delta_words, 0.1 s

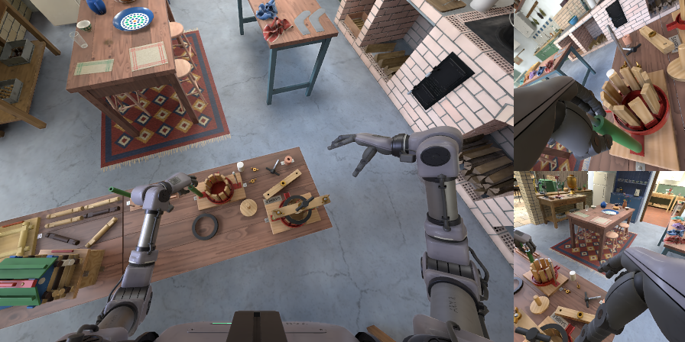R 292 523 245, -42 87 -25, -51 0 86, 96, tips 15 -12 123, 26 105 124, 5 106 125, -16 106 122, -40 102 103. L -317 795 223, 2 100 5, -64 5 -77, 27, tips 15 -26 124, 22 -69 125, 5 -67 125, -12 -42 58, -28 -40 52. Base. Head 0 69. Camera 981, 0 93 36, 100 0 0

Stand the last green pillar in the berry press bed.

R right 0t500500500 L left 3 up 21 away 2 ccw 1 open 17t500508500i501493500m500492500r500501505l501503506 B500500500
